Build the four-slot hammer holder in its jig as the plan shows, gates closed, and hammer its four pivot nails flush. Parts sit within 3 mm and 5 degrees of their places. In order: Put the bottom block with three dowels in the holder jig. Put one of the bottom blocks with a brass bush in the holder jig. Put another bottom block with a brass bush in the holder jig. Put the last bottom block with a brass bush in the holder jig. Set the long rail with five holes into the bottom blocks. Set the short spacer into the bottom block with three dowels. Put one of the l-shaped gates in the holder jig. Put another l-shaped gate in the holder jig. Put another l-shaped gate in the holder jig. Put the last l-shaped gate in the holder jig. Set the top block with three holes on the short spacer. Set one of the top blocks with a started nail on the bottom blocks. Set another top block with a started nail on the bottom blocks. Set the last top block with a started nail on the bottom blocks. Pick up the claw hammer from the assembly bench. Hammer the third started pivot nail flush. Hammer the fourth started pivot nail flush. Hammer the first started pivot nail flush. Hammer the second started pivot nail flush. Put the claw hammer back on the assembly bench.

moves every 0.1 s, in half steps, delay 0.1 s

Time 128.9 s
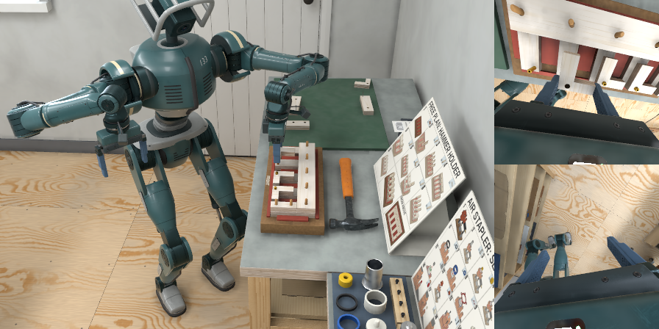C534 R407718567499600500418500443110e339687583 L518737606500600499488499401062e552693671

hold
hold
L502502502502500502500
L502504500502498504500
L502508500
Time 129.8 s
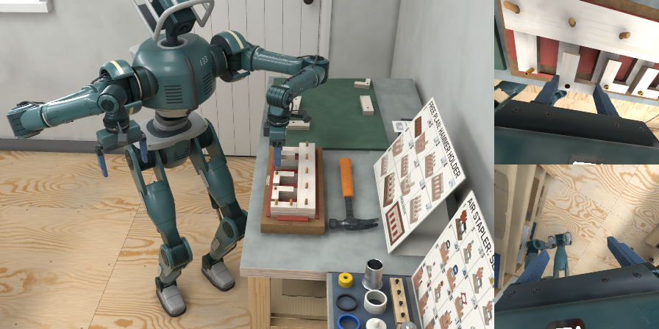C534 R407718567499600500418500443110e339687583 L518740606498600500489500401062e552694672

L500512500
L500512500
L500512500
L500512500
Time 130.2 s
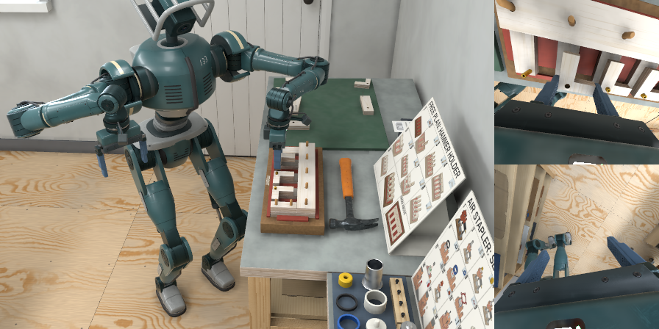C534 R407718567499600500418500443110e339687583 L518743606498600500489500401062e552696672

L500512500
L500510500e500500500
L500510500e500498500
L498512500
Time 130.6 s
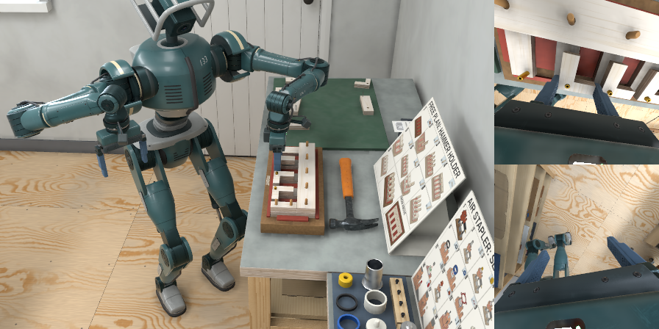C534 R407718567499600500418500443110e339687583 L518745606498600500489500401062e552697672

L498512500
L500512500
L500516500
L500500500
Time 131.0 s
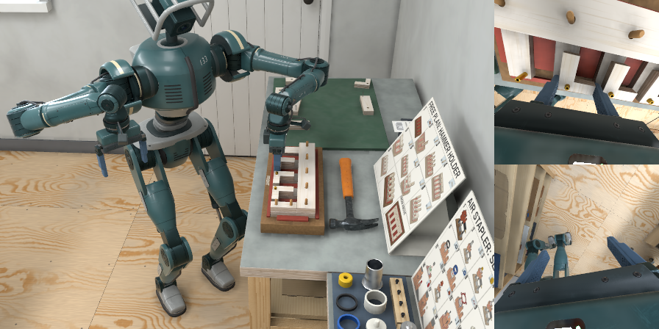C534 R407718567499600500418500443110e339687583 L518746606498600500489500401062e552697672

hold
hold
hold
hold
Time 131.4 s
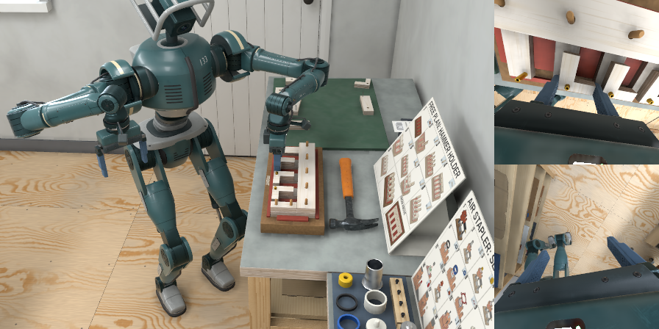C534 R407718567499600500418500443110e339687583 L518746606498600500489500401062e552697672

hold
L500500498500500500510
L500500498500500500506
hold
L500500500
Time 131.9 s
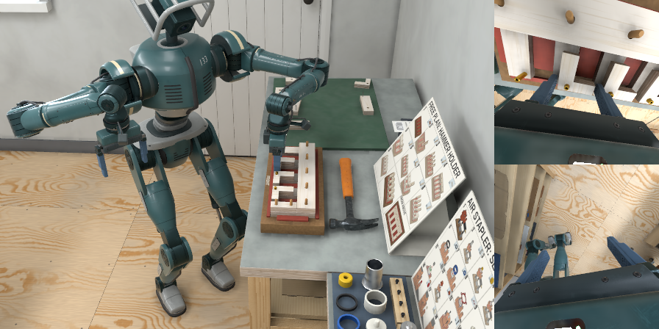C534 R407718567499600500418500443110e339687583 L518746606498600500489500401068e552697672

hold
L500490500
L500476500
L500454500
L502436506
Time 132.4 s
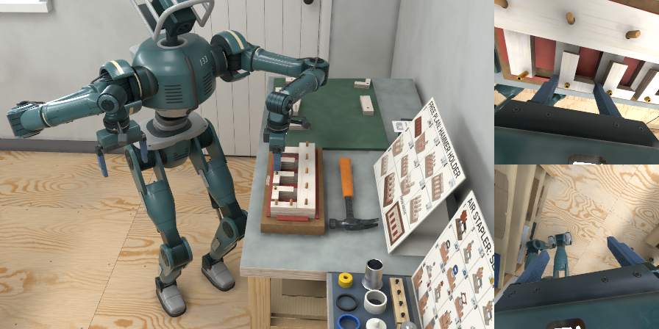C534 R407718567499600500418500443110e339687583 L518744606498600500489500401068e552696672

L518432531
L537438560
L551458581500502500500
L557476591502504500515e529490597
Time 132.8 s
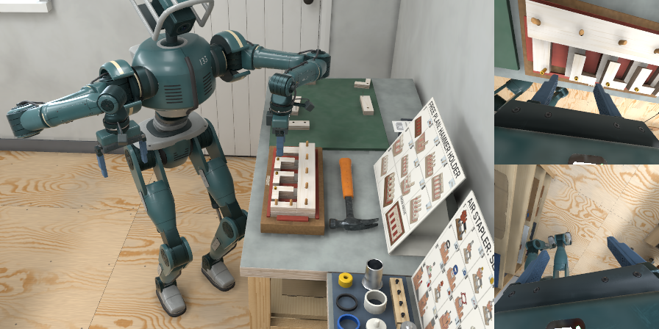C534 R407718567499600500418500443110e339687583 L522731612498600500489500401068e555691677

L557492595
L558498597502502500500
L560500599500502500500
L560500599500504500500
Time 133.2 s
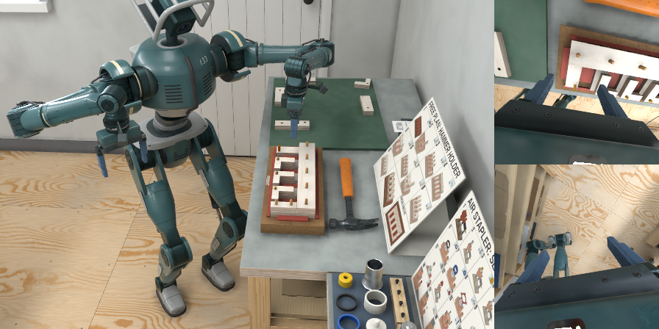C534 R407718567499600501418500443110e339687583 L534727631498600500487500401083e560690699

L558500597
L558500597502502500500
L558500597502502500500
L558502597502502500500
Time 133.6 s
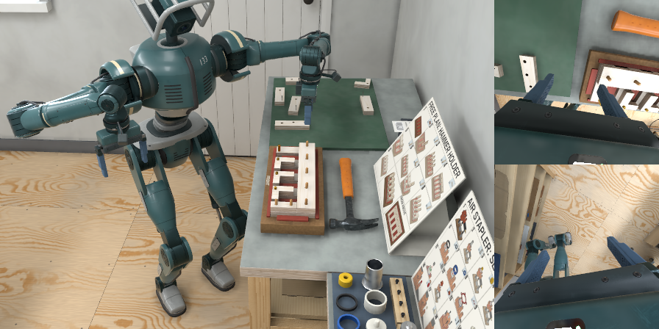C534 R407718567499600501418500443110e339687583 L548727655498600499484499401083e558692729

L560500597502502500500
L560500597502504498500
L558500599
L558500597502502500500
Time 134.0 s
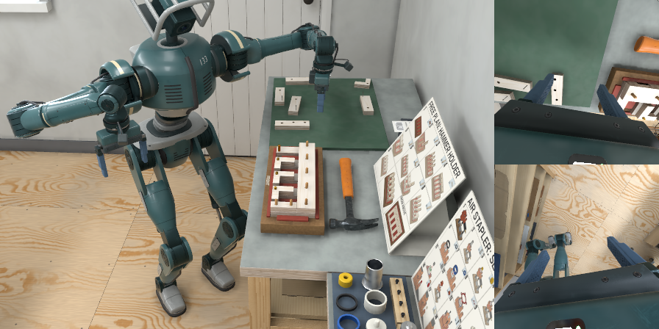C534 R407718567499600501418500443110e339687583 L559727673499600500482499402083e552692744

L558500597502502500500
L558500597502504500500e459504552
L558500597e463508546
L558500597500502500500e464506536
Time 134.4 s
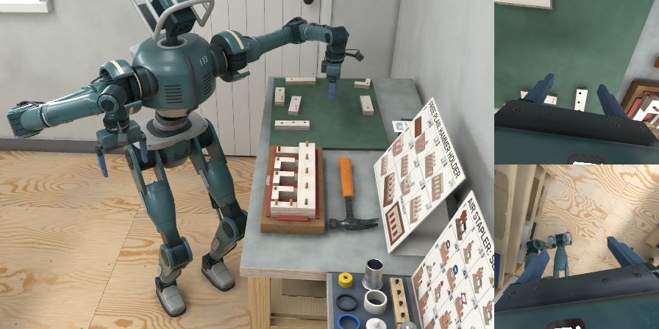C534 R407718567499600500418500443110e339687583 L572727693499600500480500402083e542692758

L560500597500502500500e468502532
L558500597
L557500595502504500500
L558500597e483486513
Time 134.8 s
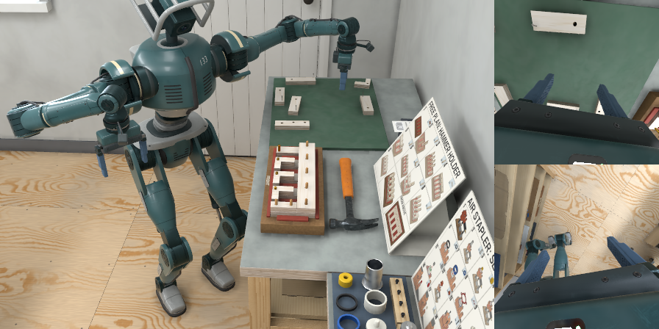C534 R407718567499600500418500443110e339687583 L586727716499600500478499402083e534693766

L557500595
L557500595500502498500
L557502595500504498500
L560502597500504500500
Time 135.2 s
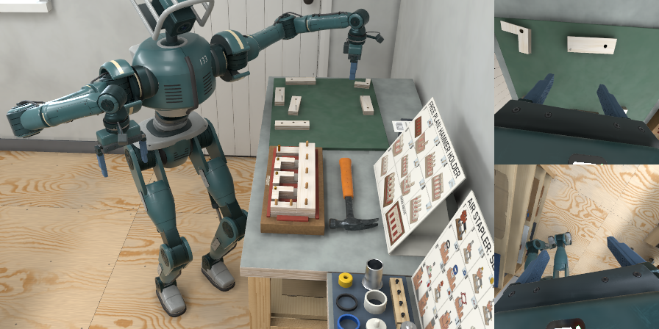C534 R407718567499600500418500443110e339687583 L597727734499600500477499403083e533691767

L559506593
L559514591502502498500
L557528589502504498500
L553540581
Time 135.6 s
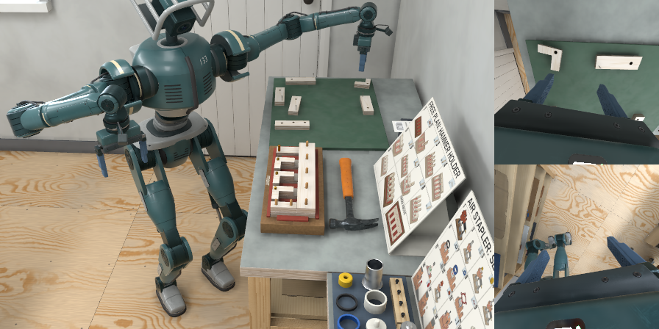C534 R407718567499600500418500443110e339687583 L609729755499600500475499403083e537690763

L539554560500502500500
L526560537
L513548515
L506532504
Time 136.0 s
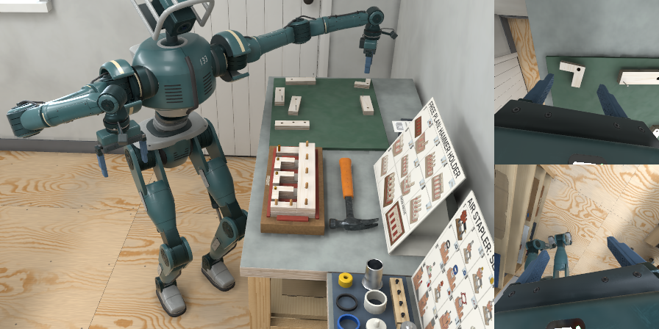C534 R407718567499600500418500443110e339687583 L618739768499600499473499404083e545691754

L502516500
hold
hold
hold
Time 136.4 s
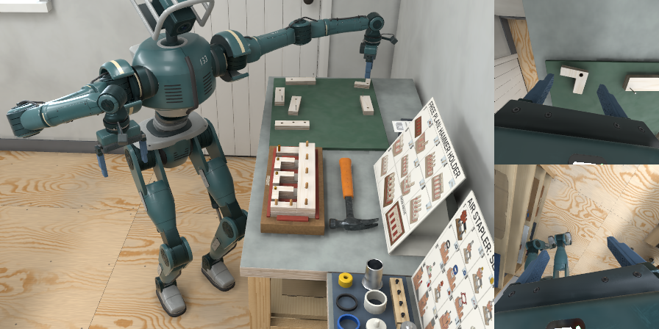C534 R407718567499600500418500443110e339687583 L618743769499600500473500404083e545692754

L502506502498500498500
L502516504496500496500
L502530506496500496500
L504540504496500496500
L504544502
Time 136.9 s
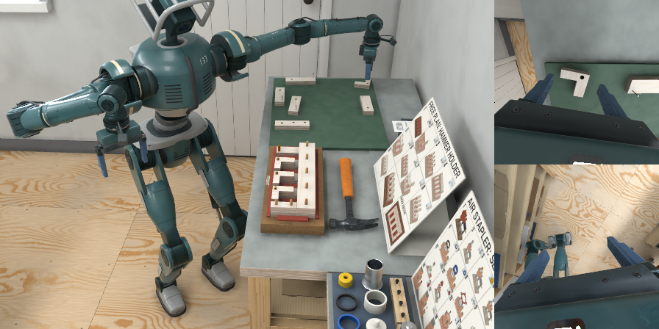C534 R407718567499600500418500443110e339687583 L619748770502600497473498404083e545692755

L502540500498500498500
L500530500
L500520500
L500510500
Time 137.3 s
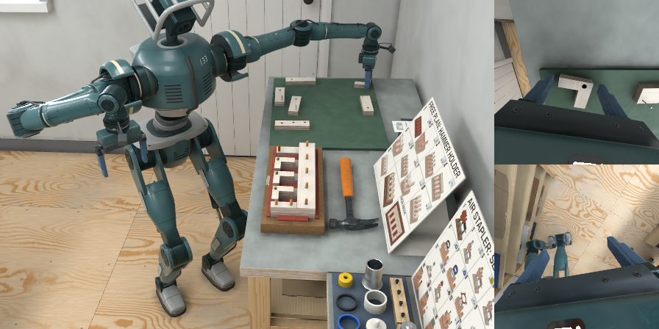C534 R407718567499600500418500443110e339687583 L619755770503600496473497404083e545693754

hold
L500500500
L500500500500500500470
hold
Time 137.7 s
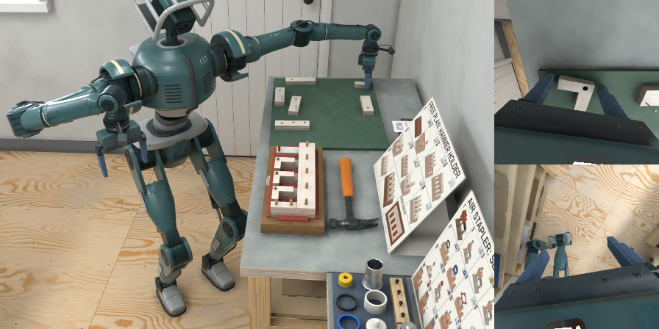C534 R407718567499600500418500443110e339687583 L619756770503600496473497404079e545693754

hold
hold
hold
hold
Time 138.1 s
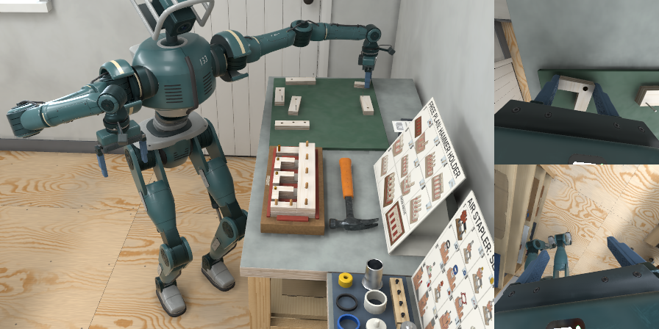C534 R407718567499600500418500443110e339687583 L619756770503600496473497404062e545693754

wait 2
L500488500
L500474500
L500452500
L498434498
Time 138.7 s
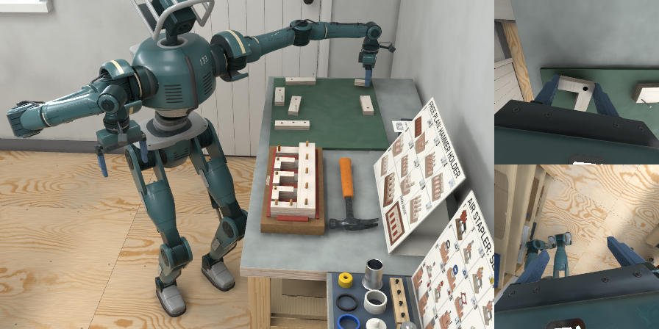C534 R407718567499600500418500443110e339687583 L619751770503600496473497404062e545692755

L494412492500504500500
L489402483500510500500
L474414459502524500500e474496530
L458438438502536500500e460500542
